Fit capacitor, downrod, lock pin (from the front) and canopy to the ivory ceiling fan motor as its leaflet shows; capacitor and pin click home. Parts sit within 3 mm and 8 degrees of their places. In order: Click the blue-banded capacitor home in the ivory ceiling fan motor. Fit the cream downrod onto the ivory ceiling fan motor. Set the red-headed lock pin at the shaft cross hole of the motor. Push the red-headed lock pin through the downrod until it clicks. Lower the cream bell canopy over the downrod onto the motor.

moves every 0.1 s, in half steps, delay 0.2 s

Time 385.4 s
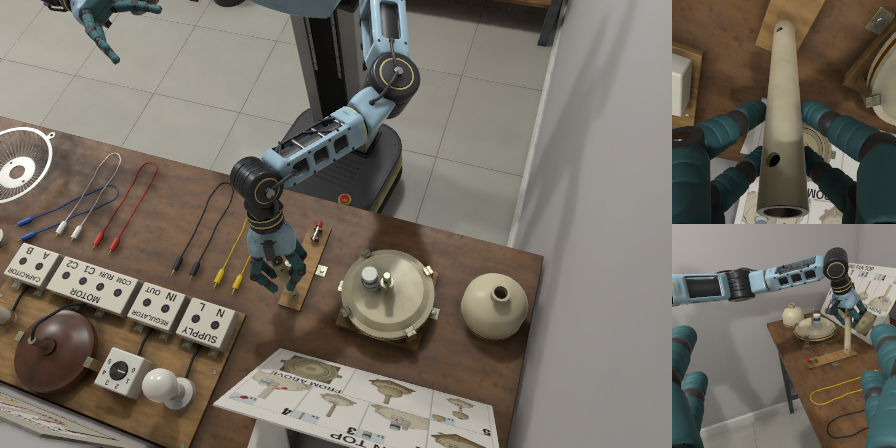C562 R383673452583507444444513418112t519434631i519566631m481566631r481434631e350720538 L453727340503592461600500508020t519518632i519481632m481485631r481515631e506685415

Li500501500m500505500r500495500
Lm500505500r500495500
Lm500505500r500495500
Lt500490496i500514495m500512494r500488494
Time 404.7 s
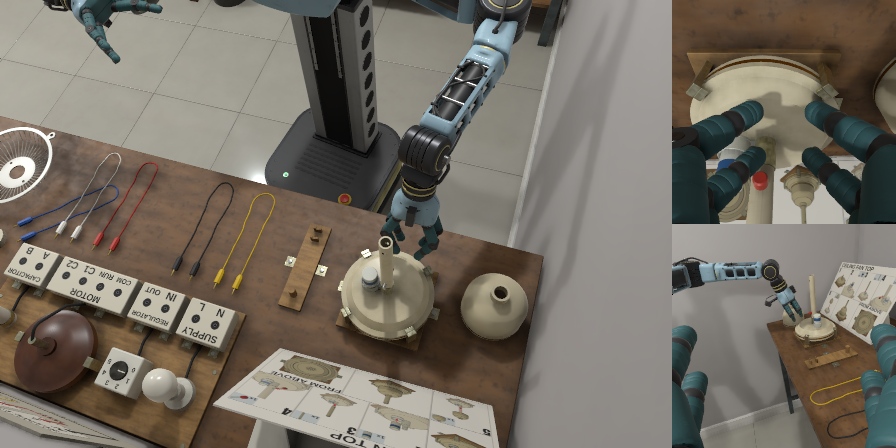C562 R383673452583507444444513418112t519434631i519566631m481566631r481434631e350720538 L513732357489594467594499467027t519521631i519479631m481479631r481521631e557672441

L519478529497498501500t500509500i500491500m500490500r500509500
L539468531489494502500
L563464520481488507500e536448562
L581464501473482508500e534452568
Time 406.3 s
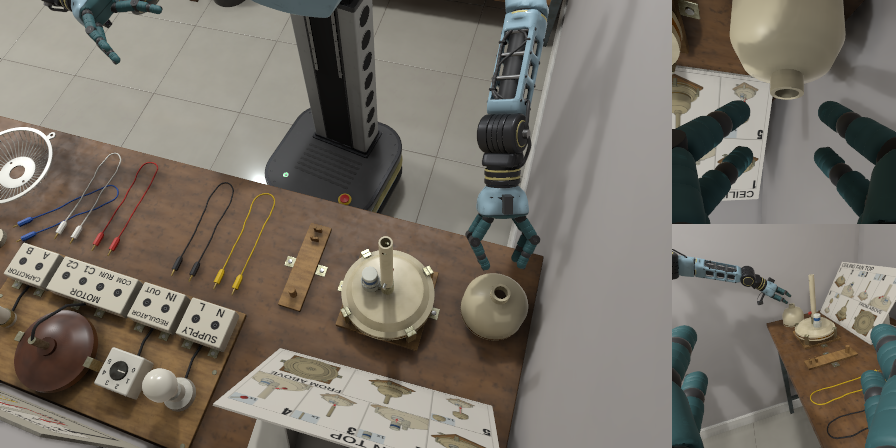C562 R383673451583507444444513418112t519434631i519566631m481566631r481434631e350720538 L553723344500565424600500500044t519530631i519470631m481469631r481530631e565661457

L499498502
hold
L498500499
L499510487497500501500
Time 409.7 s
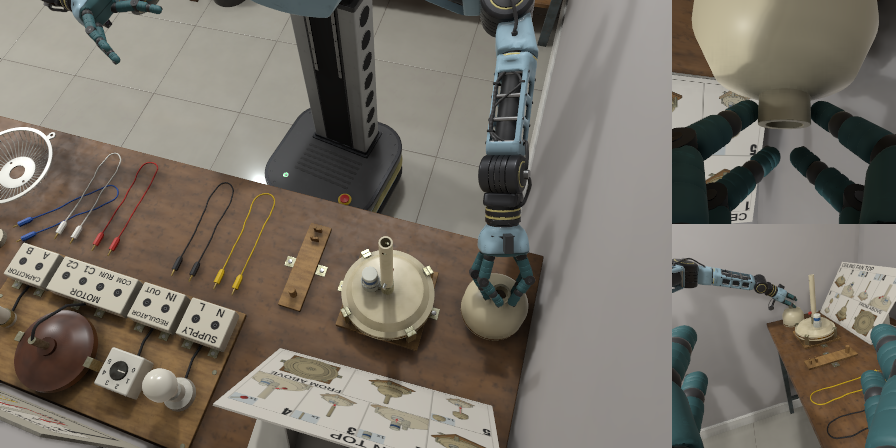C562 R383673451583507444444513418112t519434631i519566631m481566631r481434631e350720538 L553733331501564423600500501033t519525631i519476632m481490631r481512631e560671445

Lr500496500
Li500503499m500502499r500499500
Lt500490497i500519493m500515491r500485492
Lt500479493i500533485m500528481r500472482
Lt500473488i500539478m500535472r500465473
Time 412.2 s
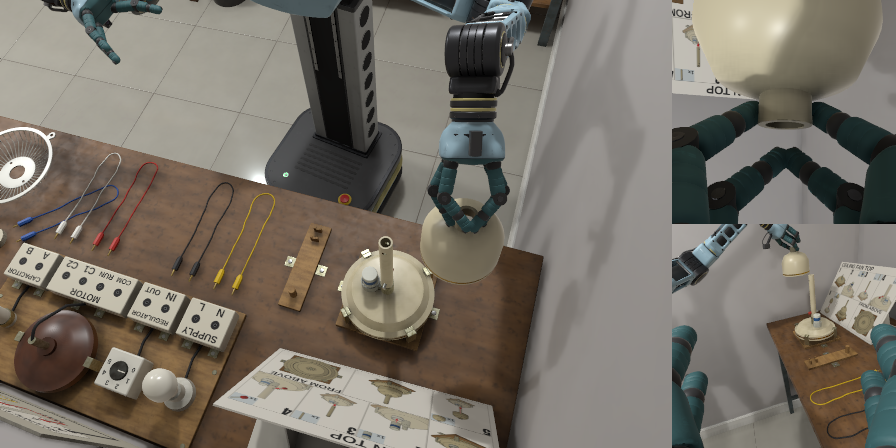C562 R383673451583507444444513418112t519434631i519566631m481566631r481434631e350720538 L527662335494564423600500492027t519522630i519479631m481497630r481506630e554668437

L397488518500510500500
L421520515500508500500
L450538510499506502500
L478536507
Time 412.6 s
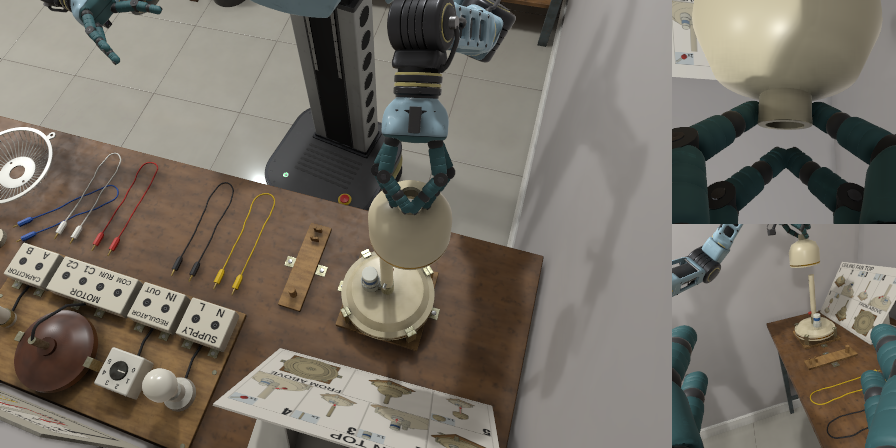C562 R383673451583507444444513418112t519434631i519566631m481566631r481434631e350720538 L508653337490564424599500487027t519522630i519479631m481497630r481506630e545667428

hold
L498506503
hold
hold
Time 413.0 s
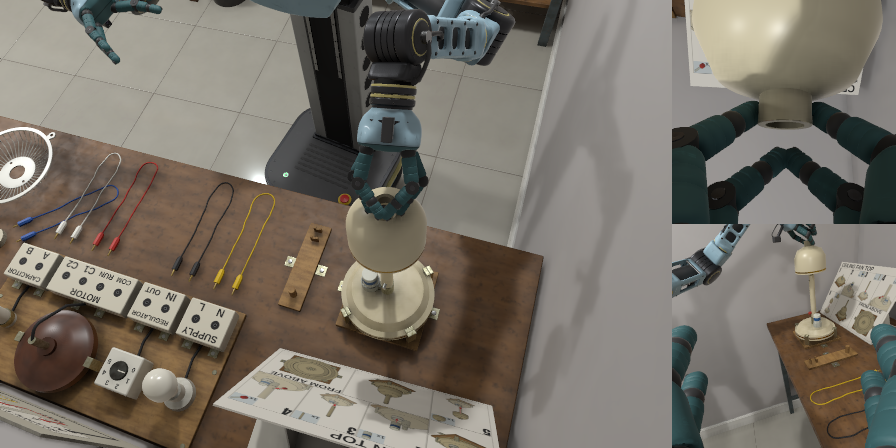C562 R383673451583507444444513418112t519434631i519566631m481566631r481434631e350720538 L501659338488564424599500484027t519522630i519479631m481497630r481506630e546669429

hold
hold
L501496506
hold
hold
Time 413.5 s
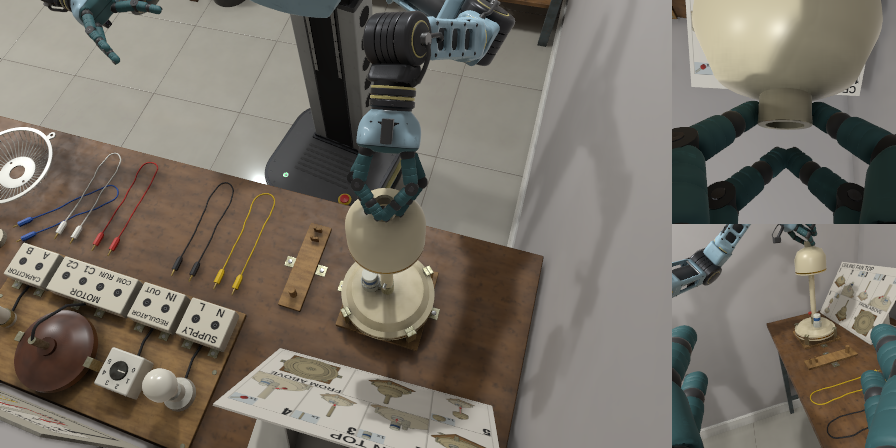C562 R383673451583507444444513418112t519434631i519566631m481566631r481434631e350720538 L501659338487564424599500484027t519522630i519479631m481497630r481506630e546669429

hold
L501518503
L500540500
L500566500
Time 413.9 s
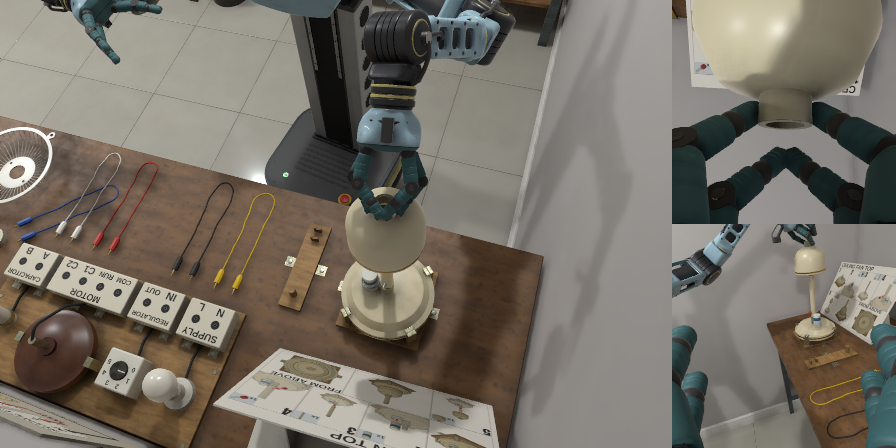C562 R383673451583507444444513418112t519434631i519566631m481566631r481434631e350720538 L501659338487564424599500484027t519522630i519479631m481497630r481506630e546669429

L500582500502500501500
L502592501
L501590503
L499572504
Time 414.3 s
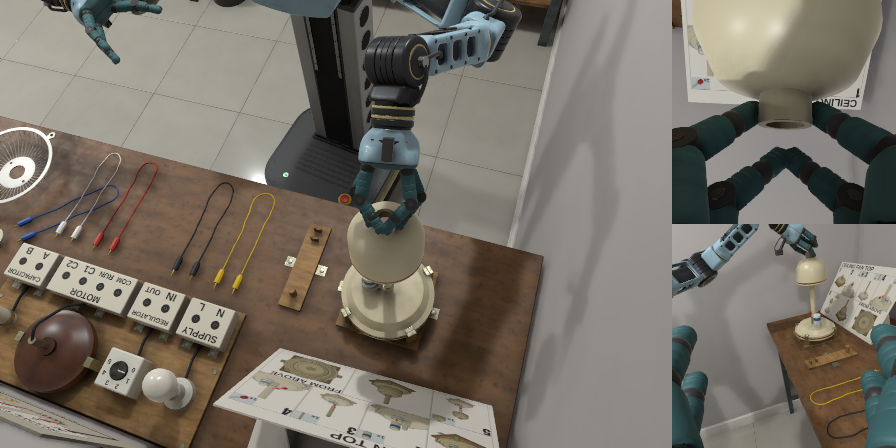C562 R383673451583507444444513418112t519434631i519566631m481566631r481434631e350720538 L501671338488564424599501484027t519522630i519479631m481497630r481506630e549671432

L499554504
L501536503
L501528503
L499516504
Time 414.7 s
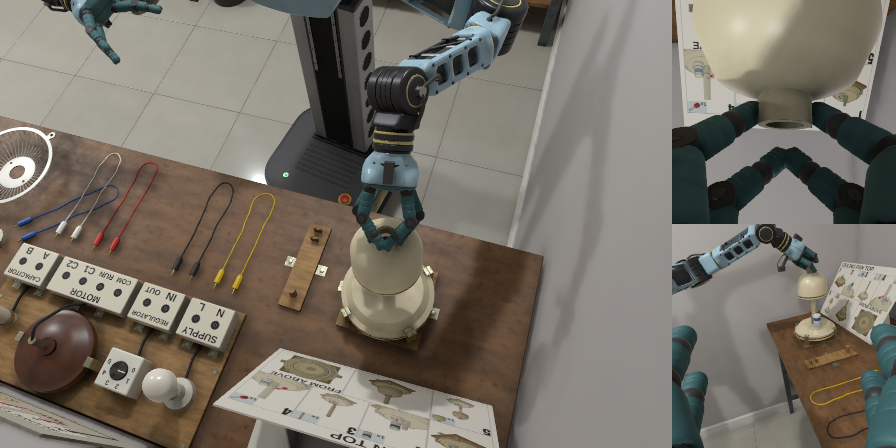C562 R383673451583507444444513418112t519434631i519566631m481566631r481434631e350720538 L501684338487564424599501484027t519522630i519479631m481497630r481506630e553672436

hold
hold
hold
L501518503
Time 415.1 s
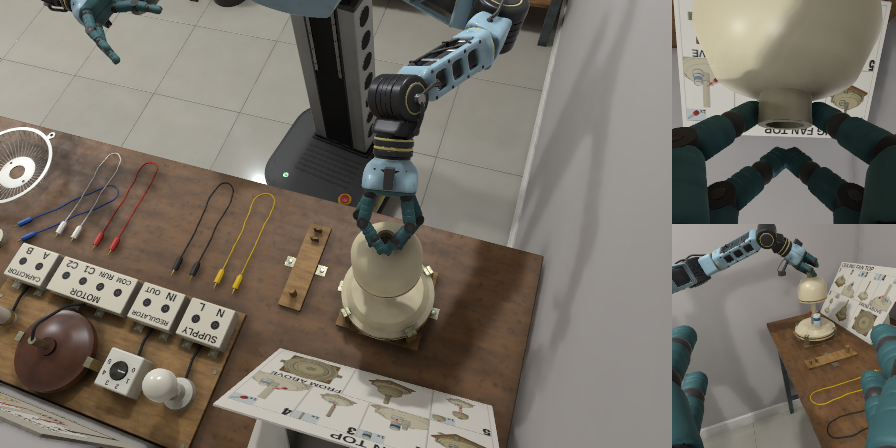C562 R383673451583507444444513418112t519434631i519566631m481566631r481434631e350720538 L501687338487564424599501484026t519522630i519479631m481497630r481506630e554672437

L501540503
L501566503
L501578503
L501586503
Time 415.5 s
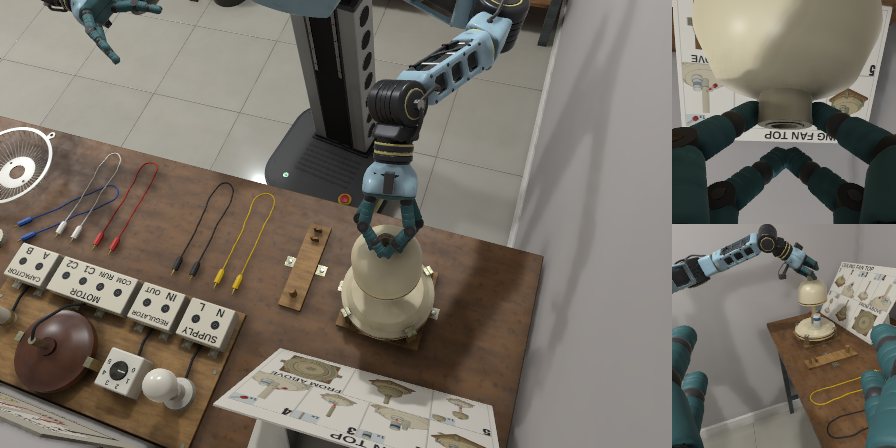C562 R383673451583507444444513418112t519434631i519566631m481566631r481434631e350720538 L501691338487564424599501484026t519522630i519479631m481497630r481506630e554672438

L499586504
L499580504
L499570504
L501554503
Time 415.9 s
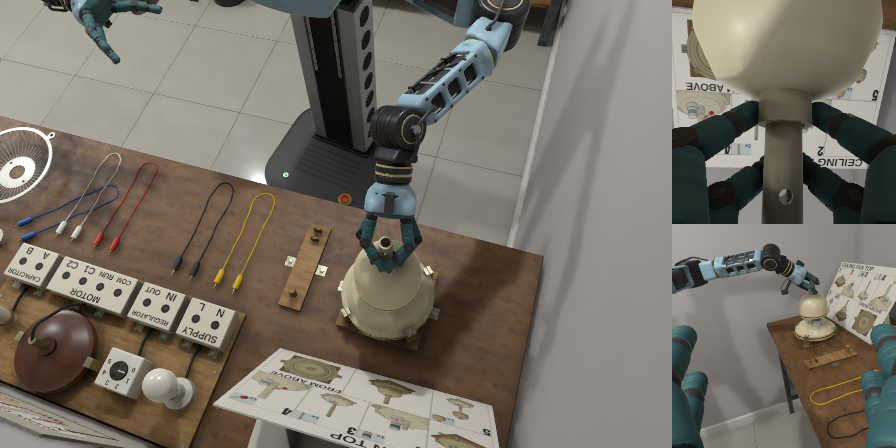C562 R383673451583507444444513418112t519434631i519566631m481566631r481434631e350720538 L501706338487564424599501484026t519522630i519479631m481497630r481506630e556673439

L501538503
L499522504
L499508504
hold
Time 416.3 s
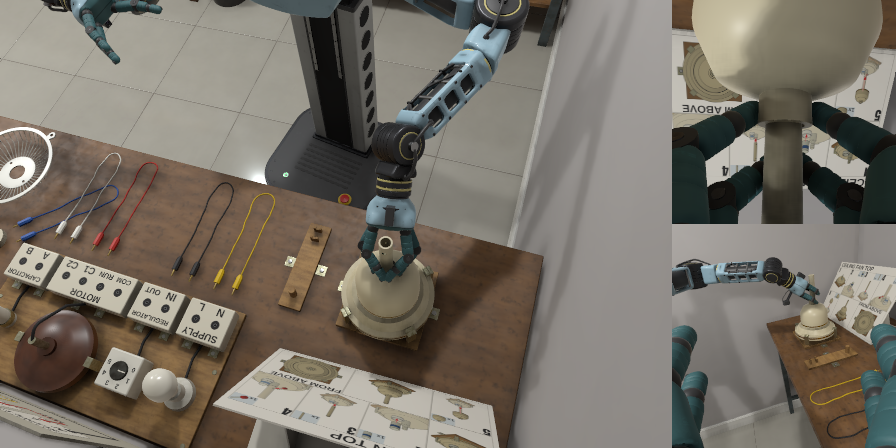C562 R383673451583507444444513418112t519434631i519566631m481566631r481434631e350720538 L501716338487564424599501484026t519522630i519479631m481497630r481506630e556674440

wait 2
Lt500487496i500522492m500519489r500481490
Lt500501500i500499500m500499500r500499500
Lt500502500i500498500m500498500r500502500
Lt500504500i500496500m500496500r500504500
Lt500510501i500490500m500485500r500516500
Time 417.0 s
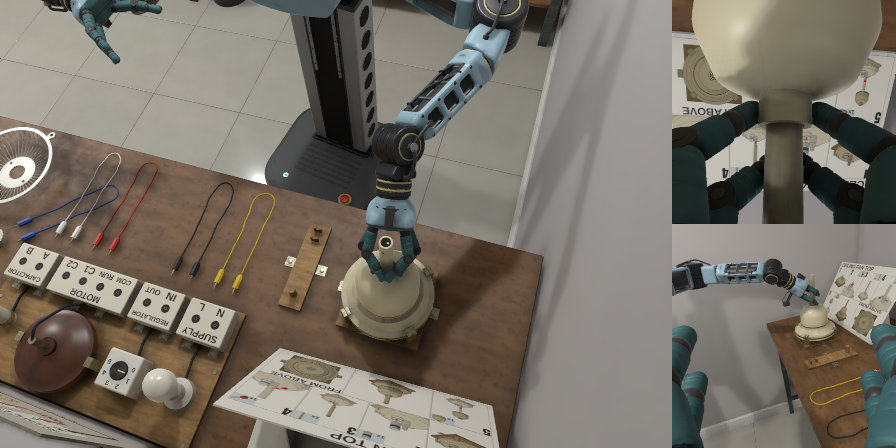C562 R383673452583507444444513418112t519434631i519566631m481566631r481434631e350720538 L501716338487564424599501484028t519523630i519479631m481496630r481507630e556674440

Lt500520501i500482500m500471501r500526501
Lt500513501i500488500
Lt500504500i500494500m500481500r500516500
L501498503t500496500
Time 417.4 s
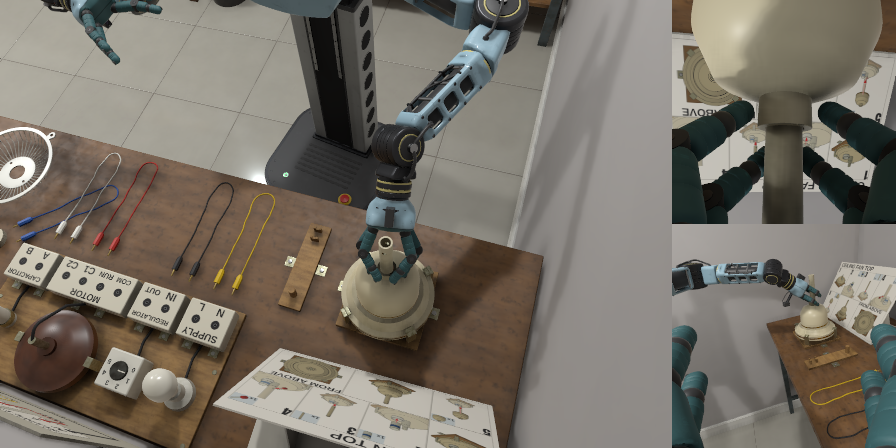C562 R383673451583507444444513418112t519434631i519566631m481566631r481434631e350720538 L501717338487564425599501484048t519534631i519469631m481483631r481520631e556674440

Li500501500
L503496514
L505490532
L510482557
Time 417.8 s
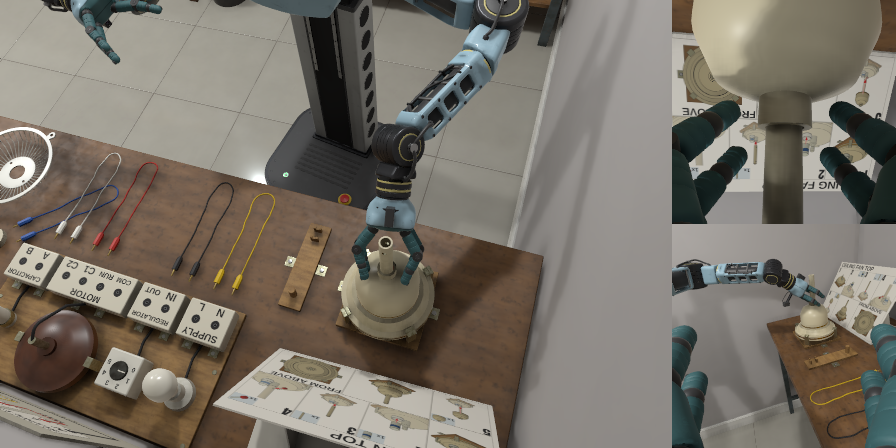C562 R383673451583507444444513418112t519434631i519566631m481566631r481434631e350720538 L501716338487564425599501484058t519537631i519463631m481465631r481535631e556674440

L515472579
L517462590
L516450592e536442569
L512448583
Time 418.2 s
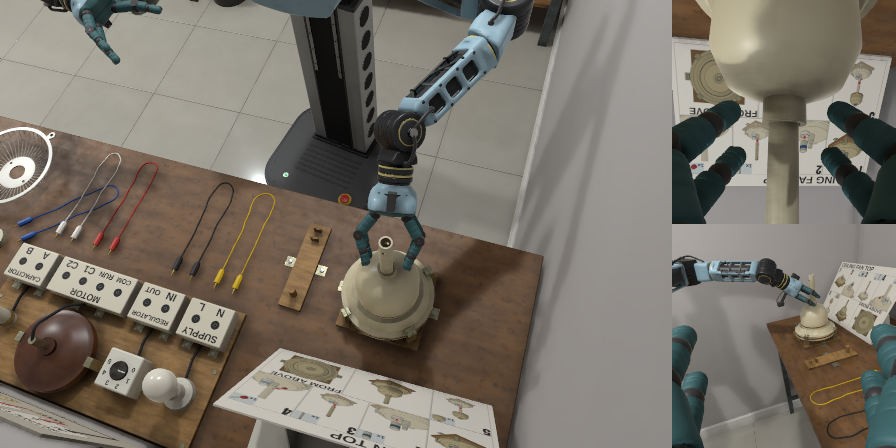C562 R383673451583507444444513418112t519434631i519566631m481566631r481434631e350720538 L503714346487564424599501484057t519536631i519464631m481464631r481536631e560669445

L510456564
L507470543
L504484522
hold
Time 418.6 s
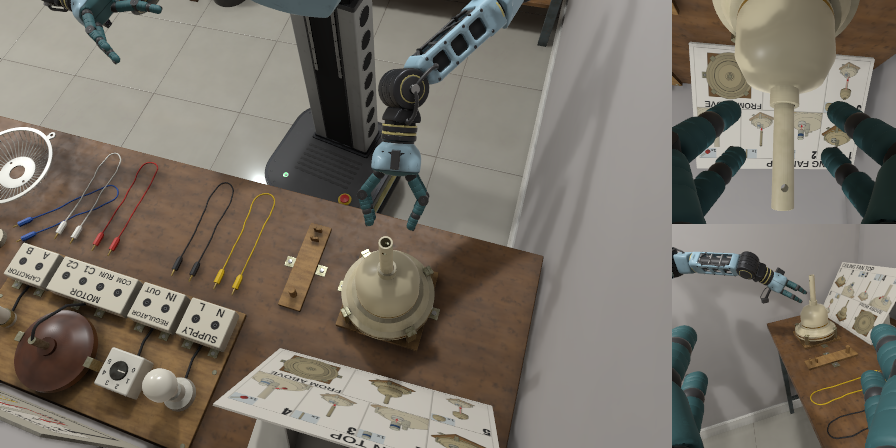C562 R383673452583507445444513418112t519434631i519566631m481566631r481434631e350720538 L505706360487564424599501484057t519536631i519464631m481464631r481536631e564660456

hold
hold
hold
hold
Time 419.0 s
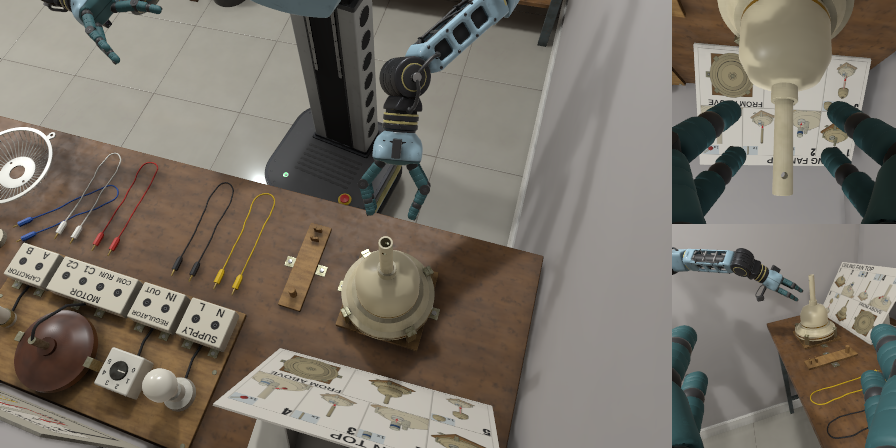C562 R383673451583507444444513418112t519434631i519566631m481566631r481434631e350720538 L505704362487564424599501484057t519536631i519464631m481464631r481536631e565658459

hold
hold
hold
hold
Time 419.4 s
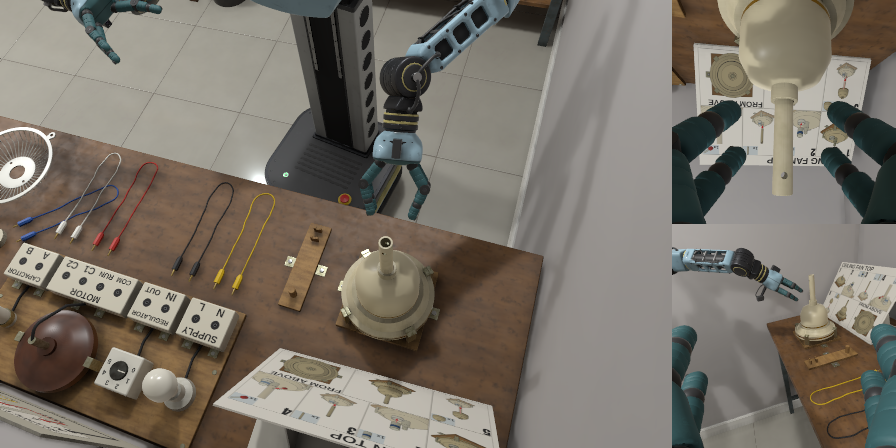C562 R383673452583507444444513418112t519434631i519566631m481566631r481434631e350720538 L505704363487564425599501484057t519536631i519464631m481464631r481536631e565658459

hold
hold
hold
hold
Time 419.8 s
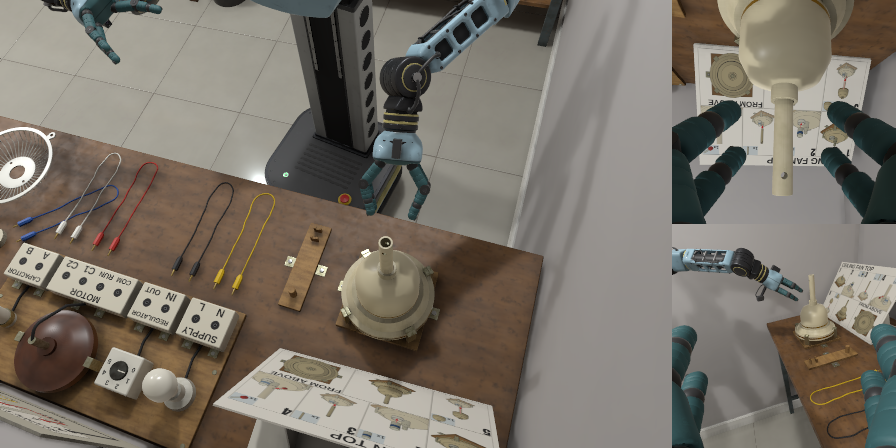C562 R383673451583507444444513418112t519434631i519566631m481566631r481434631e350720538 L505704363487564425599501484057t519536631i519464631m481464631r481536631e565658459

done
